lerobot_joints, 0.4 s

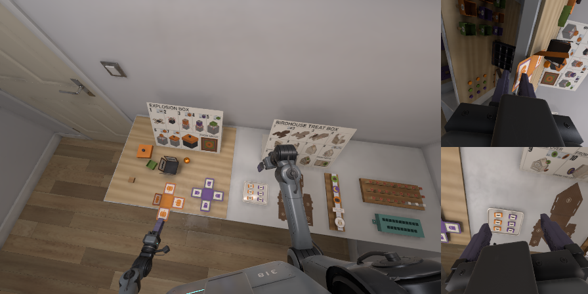R joints -12 -1 7 111 2 -99 -10, 359 -293 202, 0 0 -100, 0 -100 0, 94. L joints -33 15 7 63 -27 30 82, 216 327 13, 81 -29 -50, 47 -17 86, 22. Torso joints 762. Base. Camera 215 -11 989, 36 -7 -93, -20 -98 0
{"right_j1.pos": -11.9, "right_j2.pos": -1.2, "right_j3.pos": 7.4, "right_j4.pos": 110.7, "right_j5.pos": 2.4, "right_j6.pos": -98.6, "right_j7.pos": -9.8, "right_grip.pos": 100, "left_j1.pos": -32.8, "left_j2.pos": 14.9, "left_j3.pos": 7.0, "left_j4.pos": 63.3, "left_j5.pos": -26.7, "left_j6.pos": 29.6, "left_j7.pos": 82.0, "left_grip.pos": 23, "t1.pos": 762.2, "forward.pos": 0.0, "left.pos": 0.0, "turn_left.pos": 0.0}

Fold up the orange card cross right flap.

{"right_j1.pos": -11.9, "right_j2.pos": -1.2, "right_j3.pos": 7.4, "right_j4.pos": 110.6, "right_j5.pos": 2.3, "right_j6.pos": -98.7, "right_j7.pos": -9.8, "right_grip.pos": 100, "left_j1.pos": -32.2, "left_j2.pos": 14.7, "left_j3.pos": 6.9, "left_j4.pos": 63.4, "left_j5.pos": -26.6, "left_j6.pos": 28.8, "left_j7.pos": 82.0, "left_grip.pos": 23, "t1.pos": 762.1, "forward.pos": 0.0, "left.pos": 0.0, "turn_left.pos": 0.0}
